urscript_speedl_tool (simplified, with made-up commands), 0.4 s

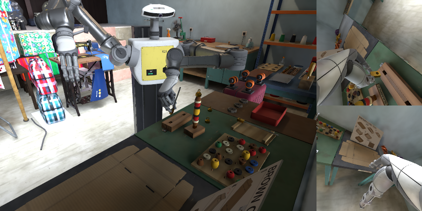R -339 227 741, 0 100 0, 34 0 -94, 104, tips 9 -10 133, 25 112 135, 7 113 135, -11 113 131. L 69 395 766, 38 92 -12, 69 -20 69, 4, tips 16 -36 134, 18 -63 135, 7 -48 68, -11 -46 60. Base. Camera 1305, 1 44 90, 100 -1 0

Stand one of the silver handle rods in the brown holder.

right: speedl(in_tool([0.000, 0.000, 0.000, 0.00, 0.00, 0.00]), a=5)
right: rq_move(0)
right: set_thumb([0.000, 0.000, 0.000])
right: set_index([0.000, 0.000, 0.000])
right: set_middle([0.000, 0.000, 0.000])
right: set_ring([0.000, 0.000, 0.000])
left: speedl(in_tool([0.027, -0.017, 0.045, -0.02, -0.14, -0.01]), a=5)
left: rq_move(255)
left: set_thumb([0.000, 0.000, 0.000])
left: set_index([0.000, 0.000, 0.000])
left: set_middle([0.000, 0.000, 0.000])
left: set_ring([0.000, 0.000, 0.000])
set_base([0.000, 0.000, 0.000])
